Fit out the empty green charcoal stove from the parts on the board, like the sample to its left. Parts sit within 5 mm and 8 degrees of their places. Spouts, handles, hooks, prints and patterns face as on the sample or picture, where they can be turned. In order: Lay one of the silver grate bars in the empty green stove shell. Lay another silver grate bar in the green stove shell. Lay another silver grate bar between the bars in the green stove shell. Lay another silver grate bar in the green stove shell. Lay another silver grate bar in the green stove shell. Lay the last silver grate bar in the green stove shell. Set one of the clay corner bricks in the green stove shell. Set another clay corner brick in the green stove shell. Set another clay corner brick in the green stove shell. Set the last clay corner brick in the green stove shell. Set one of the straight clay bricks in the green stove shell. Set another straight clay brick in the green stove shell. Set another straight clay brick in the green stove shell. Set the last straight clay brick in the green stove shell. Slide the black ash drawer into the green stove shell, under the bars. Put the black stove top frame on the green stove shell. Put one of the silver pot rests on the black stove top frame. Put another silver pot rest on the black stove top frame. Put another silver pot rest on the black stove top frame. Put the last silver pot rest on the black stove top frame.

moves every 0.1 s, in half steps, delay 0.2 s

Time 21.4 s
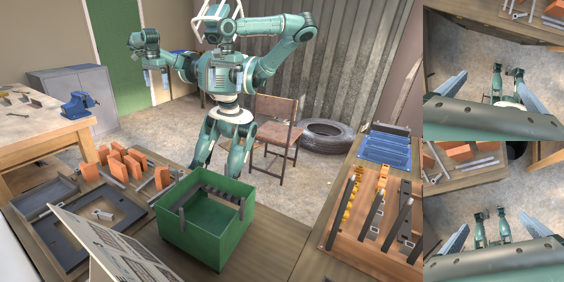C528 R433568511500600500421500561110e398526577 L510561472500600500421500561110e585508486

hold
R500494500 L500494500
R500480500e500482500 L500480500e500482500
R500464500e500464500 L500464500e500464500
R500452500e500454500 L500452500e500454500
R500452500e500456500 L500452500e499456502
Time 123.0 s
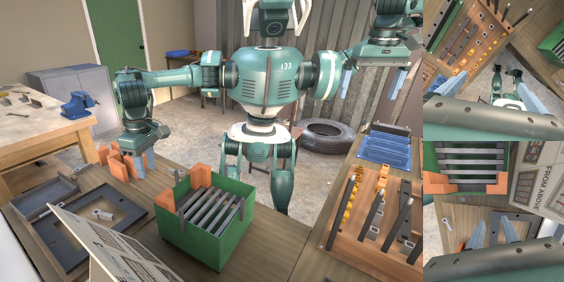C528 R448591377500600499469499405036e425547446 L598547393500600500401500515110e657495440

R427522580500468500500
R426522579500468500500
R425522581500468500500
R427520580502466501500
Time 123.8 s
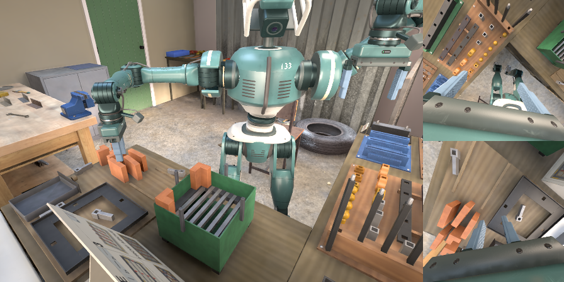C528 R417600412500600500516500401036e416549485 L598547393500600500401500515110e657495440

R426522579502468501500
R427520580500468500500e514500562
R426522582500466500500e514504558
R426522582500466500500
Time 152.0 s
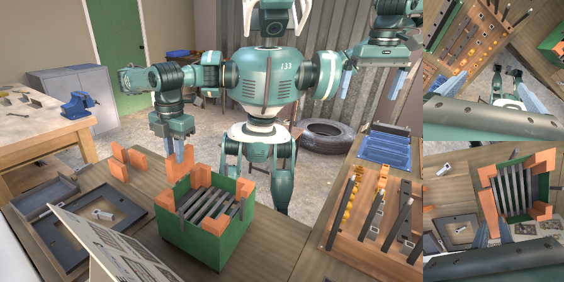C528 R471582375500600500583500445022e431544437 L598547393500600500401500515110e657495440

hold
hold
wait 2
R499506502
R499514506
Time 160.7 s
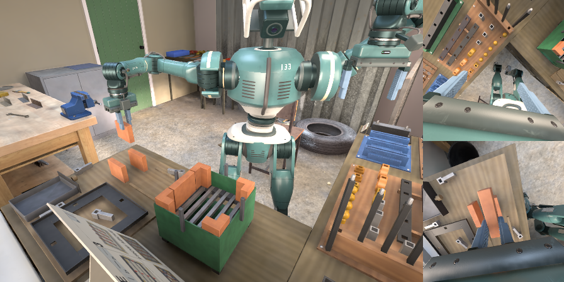C528 R413593452500600500568500574022e429545525 L598547393500600500401500515110e657495440

R586474438500496500500
R587472436500496500500
R588474438501496498500
R586474438500496500500
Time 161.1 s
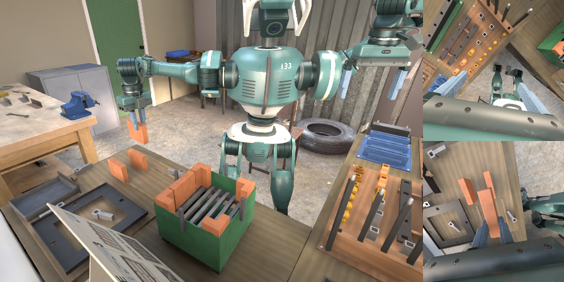C528 R431587438499600500566501575022e422546512 L598547393500600500401500515110e657495440

R586474438500496500500
R587472436498494499500
R584474437
R585476439500496500500e513498377
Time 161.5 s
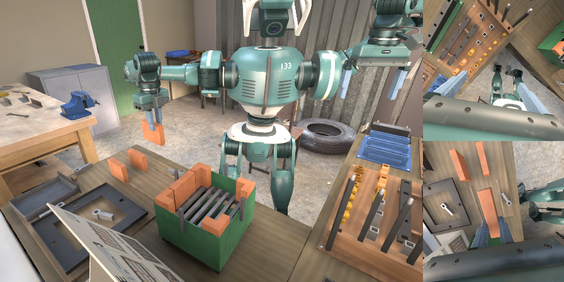C528 R449581425499600500563500578022e417547489 L598547393500600500401500515110e657495440

R588482438500496500500e522496377
R589486437500496500500e534488381
R590494435500496500500e539478392
R589496437500496500500e544462406
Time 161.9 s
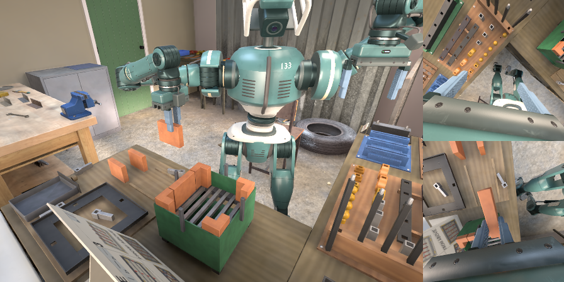C528 R468577412500600500561500580022e419548463 L598547393500600500401500515110e657495440

R587498436500496500500e554466408
R587498436498496499500e557478415
R586500438498494499500
R582500442
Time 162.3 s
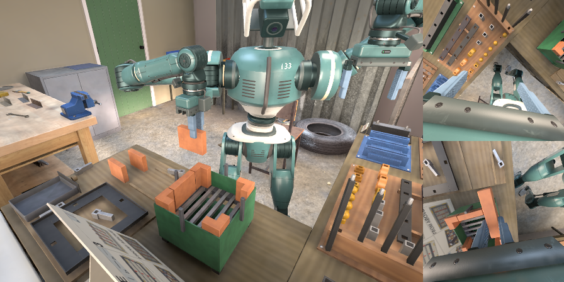C528 R484576400500600500559500581022e429542441 L598547393500600500401500515110e657495440

R568510451500496500500
R552524463
R528534480
R508534493
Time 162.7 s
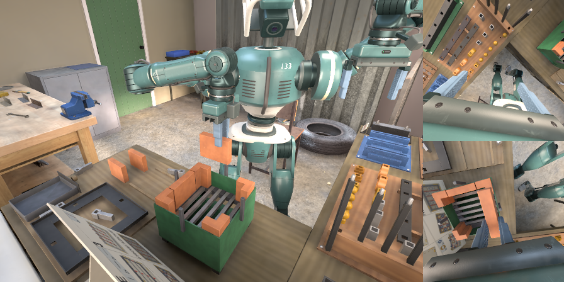C528 R504577386499600500556500583022e442540425 L598547393500600500401500515110e657495440

R501524498
R500514500
R500504500
hold
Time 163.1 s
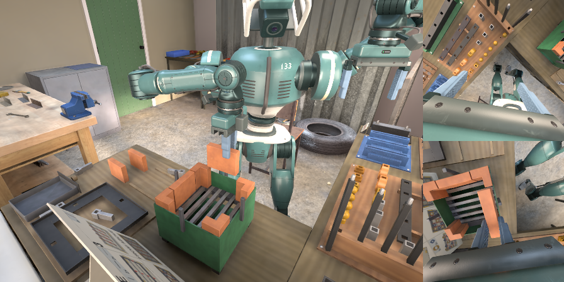C528 R508584383500600500555500583022e445543422 L598547393500600500401500515110e657495440

hold
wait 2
R499506502
R498516504
R498524504
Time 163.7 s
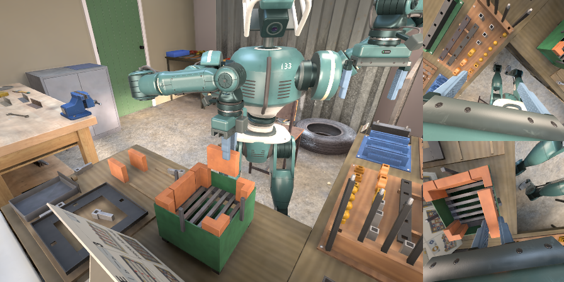C528 R508584383500600500555500583022e445543422 L598547393500600500401500515110e657495440

R499528502
R500542500
R500558500
R499562502
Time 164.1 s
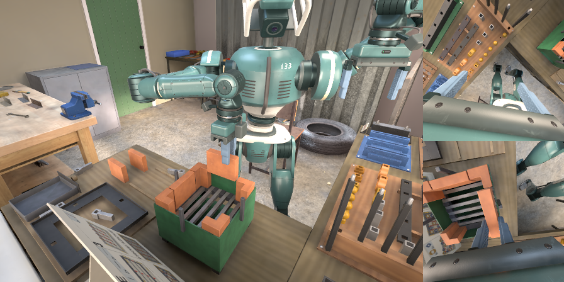C528 R507589383500600500555500583022e444546423 L598547393500600500401500515110e657495440

R502552501
R501536503
R501524503
R501512503
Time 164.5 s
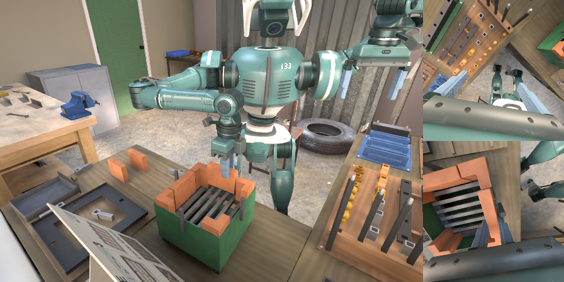C528 R507602383500600500555500583022e444552423 L598547393500600500401500515110e657495440

R502510501500500500510
R502504501500500500507
hold
hold
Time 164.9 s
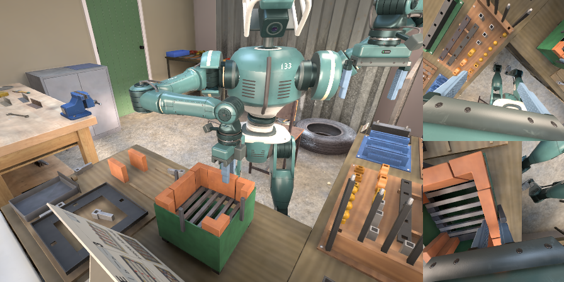C528 R508606383500600500555500583022e444554423 L598547393500600500401500515110e657495440

hold
hold
R500486500
R498468499
R497446501
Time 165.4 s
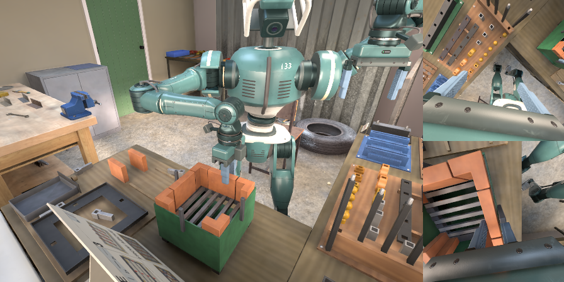C528 R508606384500600500555500583029e444554423 L598547393500600500401500515110e657495440

R493432505
R476442517
R455462533500500500507e462478537
R433484550500502500500e441488560
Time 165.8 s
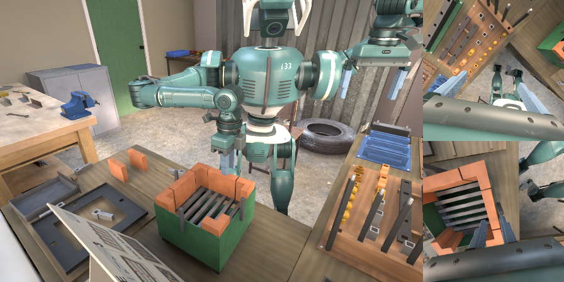C528 R507596384500600500555500583029e443549423 L598547393500600500401500515110e657495440

R418494562
R412500566502502501500
R412502566502504501500
R413504564
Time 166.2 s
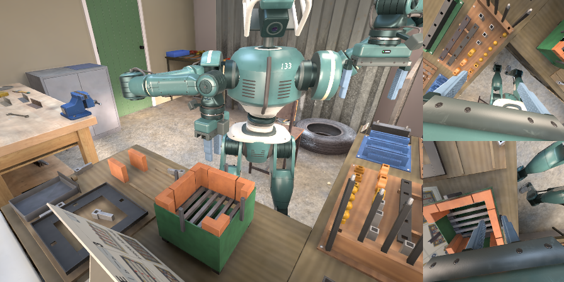C528 R496590392500600499556501583036e432546435 L598547393500600500401500515110e657495440

R413508564500502500500
R413514564500502500500
R415522565502504501500
R416528563
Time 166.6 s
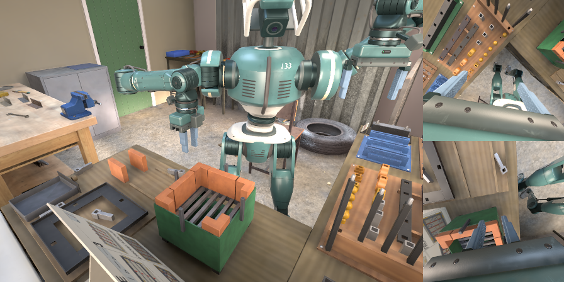C528 R475591407500600499558501582036e420548458 L598547393500600500401500515110e657495440

R416534563502502501500
R416536562500502500500
R417536564500504500500
R416534562e519494607
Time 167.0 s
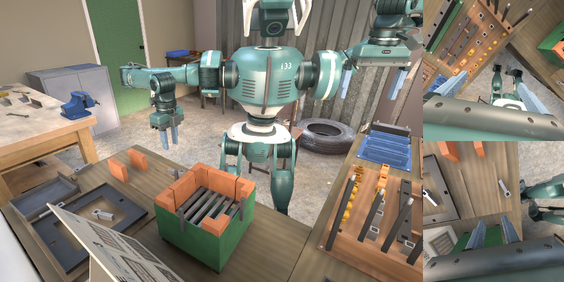C528 R457597421500600500559500580036e416549484 L598547393500600500401500515110e657495440

R416534562e527496595
R416534562500502500500
R419534561502504501500
R426532555
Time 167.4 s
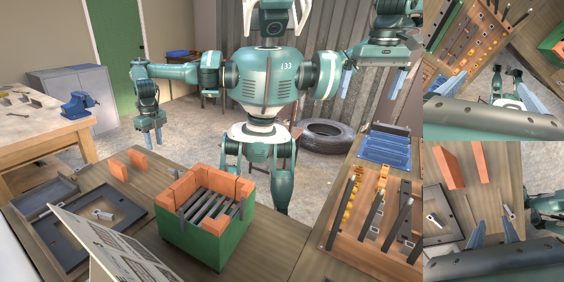C528 R439605434500600500561500579036e420547508 L598547393500600500401500515110e657495440

R437530547499502502500
R454528535
R471526523e510502516
R486520511
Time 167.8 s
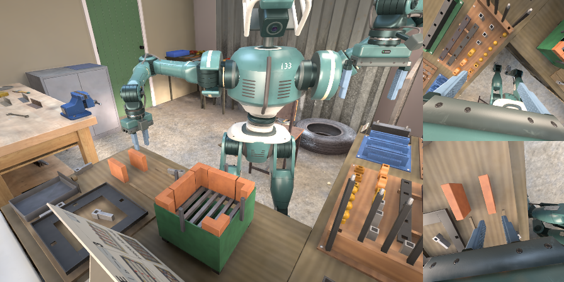C528 R424612446500600500562500578036e426545521 L598547393500600500401500515110e657495440

R494512504
hold
hold
hold
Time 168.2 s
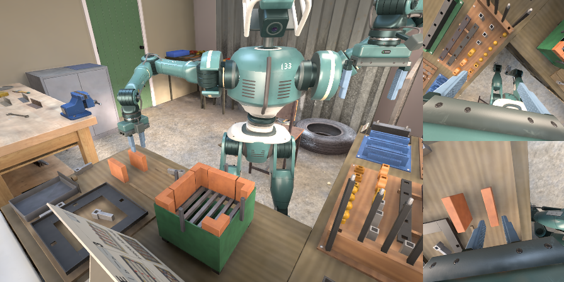C528 R420616450500600500563500578036e428545523 L598547393500600500401500515110e657495440

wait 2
R498516499
R496532498502502501500
R496542498
R498540499
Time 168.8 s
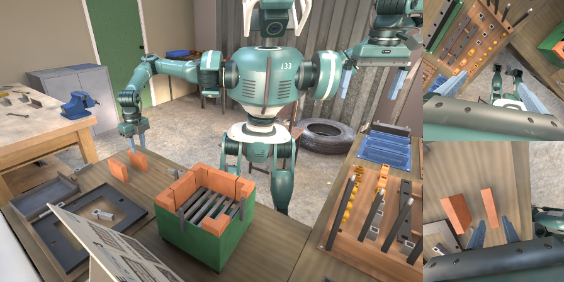C528 R419618450500600500563500578036e428545523 L598547393500600500401500515110e657495440

R500530500
R499518502
hold
hold
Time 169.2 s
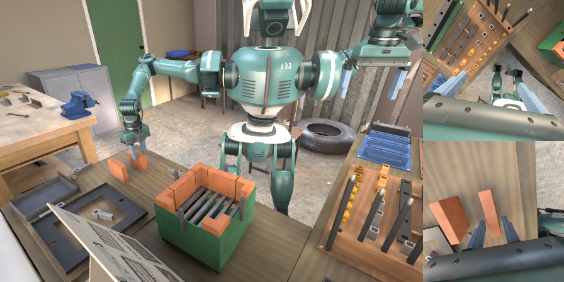C528 R419626449499600501563500577036e426545520 L598547393500600500401500515110e657495440

hold
R501500498500500500465
hold
R500500500
hold
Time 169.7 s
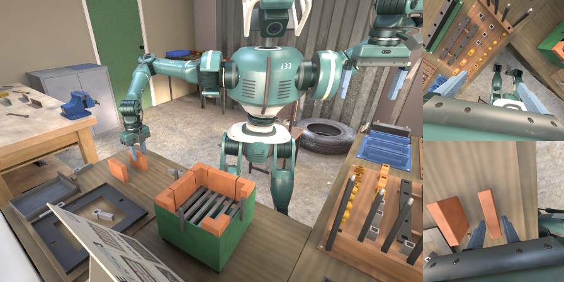C528 R419626450499600501563500577032e426545519 L598547393500600500401500515110e657495440

hold
hold
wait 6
R499484502
R499466502
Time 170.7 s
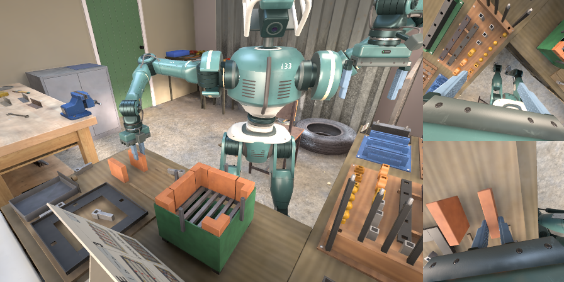C528 R419626449499600501563500577022e426545519 L598547393500600500401500515110e657495440

R500436500e511504519
R501410498500500500500e513506524
R503396495e508504511
R509398487e498506499
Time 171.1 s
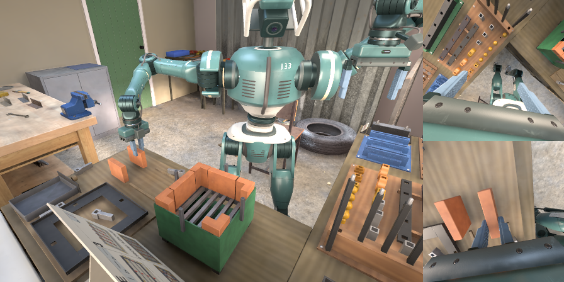C528 R419620450499600501563500577022e427545522 L598547393500600500401500515110e657495440

R523416462500498500500
R538436436
R550456420500498500500
R557460412500498500500
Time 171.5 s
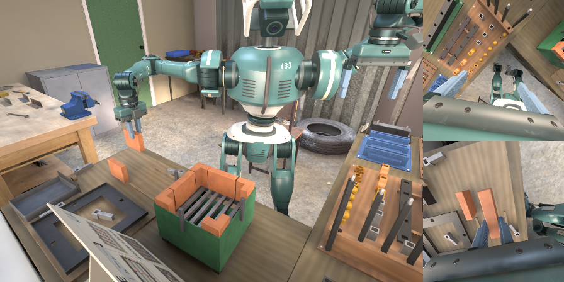C528 R420601448500600500563500577022e427546521 L598547393500600500401500515110e657494440

R557464410500498500500
R557464410500498500500
R557464410500496500500
R557462410
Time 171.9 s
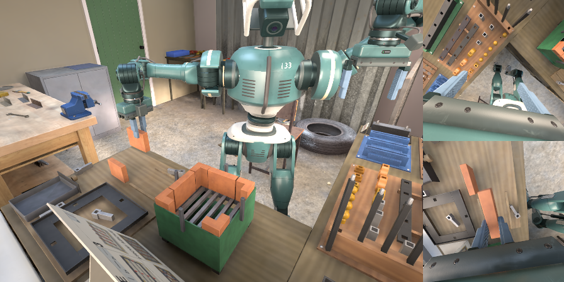C528 R431591431500600500562500578022e419547501 L598547393500600500401500515110e657495440

R557464412498498499500
R557464412498498499500
R557466410
R558472408499496502500
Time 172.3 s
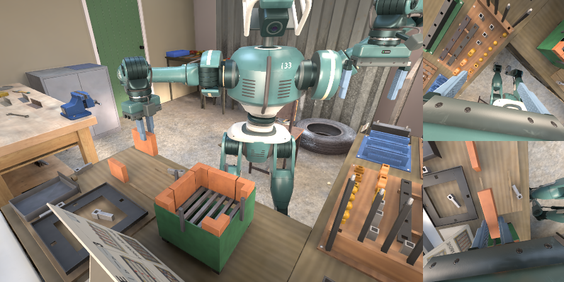C528 R445582410500600501560499580022e416548476 L598547393500600500401500515110e657495440

R558482408e538482394
R558488408500496500500e541474407
R559492406e548474410
R559496406e557480412
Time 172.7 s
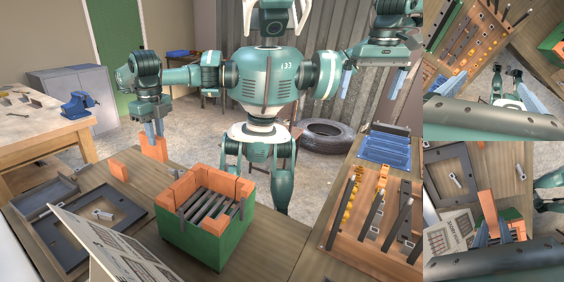C528 R457577390500600500559500581022e422546452 L598547393500600500401500515110e657495440

R559500406497498501500
R559500406497496501500
R558498408
R557502412500498500500
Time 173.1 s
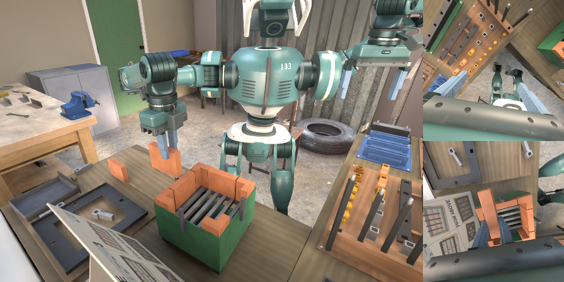C528 R468576373500600501558499582022e434542433 L598547393500600500401500515110e657495440

R545512426
R534522443499498502500
R518532469497498501500
R506536487
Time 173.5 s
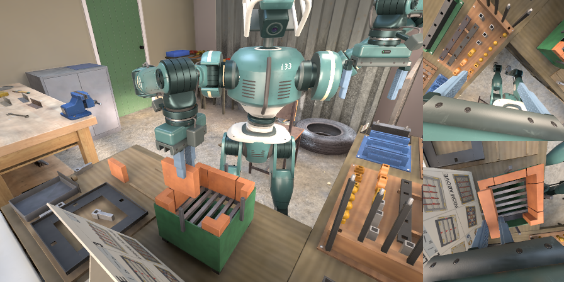C528 R482577352500600501556499583022e451541418 L598547393500600500401500515110e657495440

R496528498
R497516501
hold
hold
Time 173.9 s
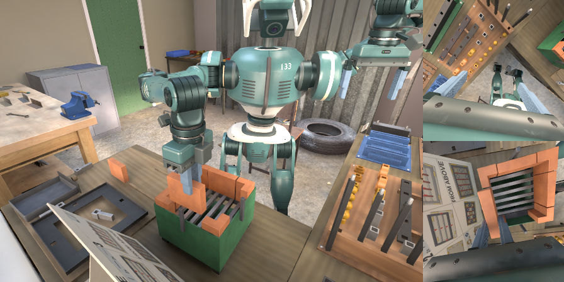C528 R484584348500600500555500583022e454543416 L598547393500600500401500515110e657495440

hold
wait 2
R498506499502500501500
R497514496
R499522497
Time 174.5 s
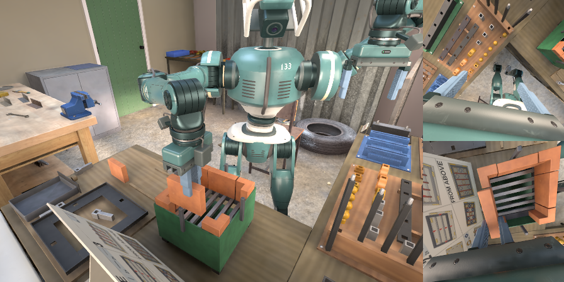C528 R484585348500600500555500583022e454544416 L598547393500600500401500515110e657495440

R500528500
R502544501
R499558502
R499560502
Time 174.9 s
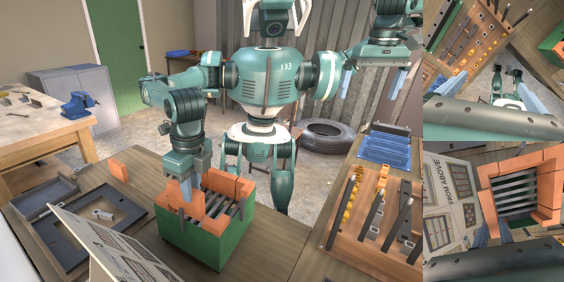C528 R484589348500600500555500583022e454546416 L598547393500600500401500515110e657495440

R499552502
R500536500
R499524497
R499514497
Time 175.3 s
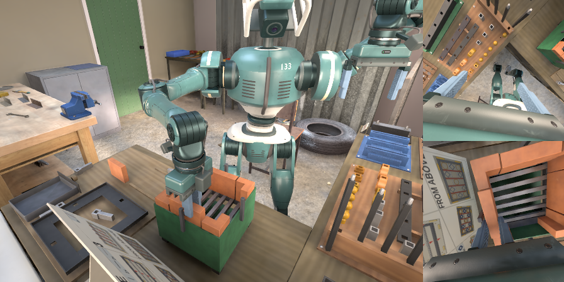C528 R483602348500600500555500583022e453552416 L598547393500600500401500515110e657495440

R500510500500500500510
R500504500500500500507
hold
hold
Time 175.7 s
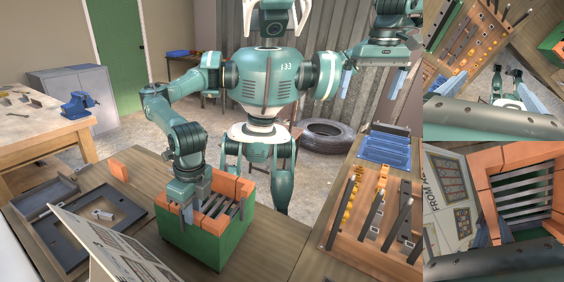C528 R483606347500600500555500583026e453554416 L598547393500600500401500515110e657495440

hold
hold
R500484500
R500466500
R497442501
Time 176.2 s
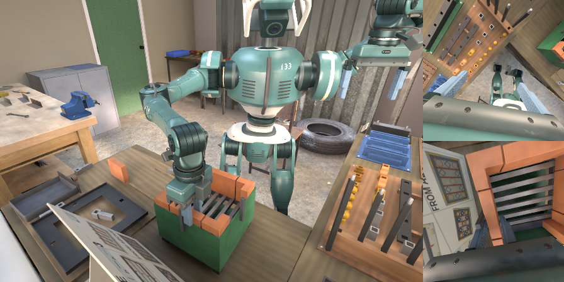C528 R483606347500600500555500583029e454554416 L598547393500600500401500515110e657495440

R492430507
R477440524
R457466546500502500507
R436486567
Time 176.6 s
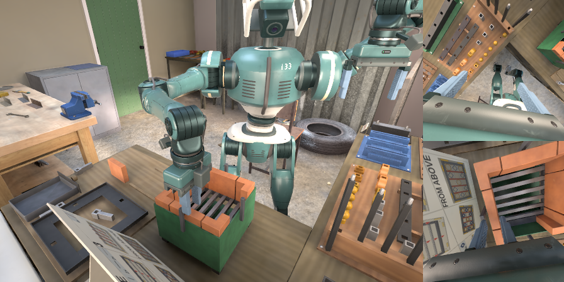C528 R483597348500600500555500583029e453549416 L598547393500600500401500515110e657495440

R426494578
R423500585503502499500
R424502583503504499500
R424504583
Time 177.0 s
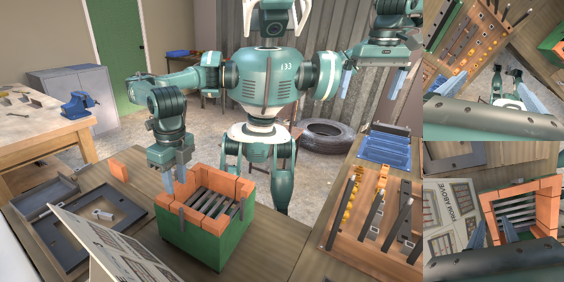C528 R471590360500600500556500583036e439548428 L598547393500600500401500515110e657495440

R424506583500502500500
R422514582500502500500
R423522580500504500500
R425530581
